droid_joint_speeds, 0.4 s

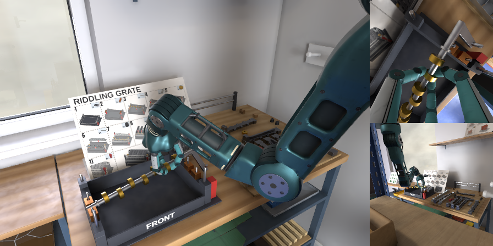R joints -50 11 103 -24 -77 -162, 399 273 98, 12 -14 -98, -90 -44 -5, 16, tips 0 -21 152, 12 7 150, -12 7 150. Torso joints 740. Base. Camera -205 324 562, 87 -15 -46, -18 -98 -1

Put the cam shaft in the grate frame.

[0.12, 0.39, -0.45, 0.21, -0.48, -0.12, 1.00, 0.000, 0.000, 0.000, 0.002, 0.000, -0.002, 0.000, 0.000, 0.000, 0.000, 0.000, 0.000, 0.000]
